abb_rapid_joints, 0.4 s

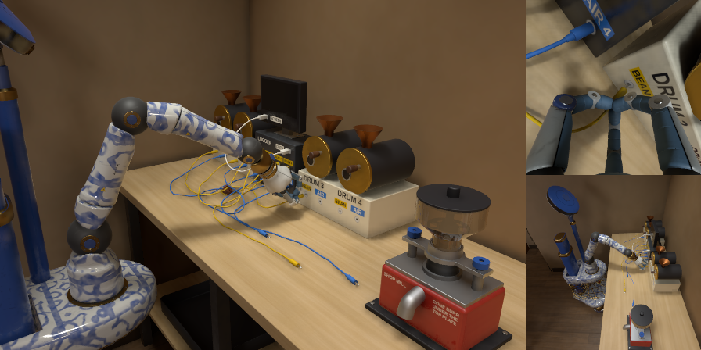R joints 14 18 -3 100 35 25 18, 653 -124 44, 68 2 -73, 35 -89 30, 1, tips 0 -9 133, 5 3 130, -8 6 134. Torso joints 277. Base. Camera -171 -1165 599, 52 78 -34, 83 -56 -1
MoveAbsJ [14.2,17.9,-3.5,100.0,34.9,24.7,18.3], vmax, fine, tool0;
g_MoveTo 1.1;
Set_thumb [0.0,-9.4,132.8];
Set_index [5.3,3.0,129.8];
Set_middle [-7.7,6.5,133.5];
Set_torso [277.2];
Set_base [0.0,0.0,0.0];

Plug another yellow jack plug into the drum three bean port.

MoveAbsJ [13.9,18.7,-3.7,98.8,34.6,24.9,18.7], vmax, fine, tool0;
g_MoveTo 0.0;
Set_thumb [0.0,-3.4,128.7];
Set_index [2.1,1.1,127.6];
Set_middle [0.1,0.4,127.3];
Set_base [0.3,0.0,0.0];
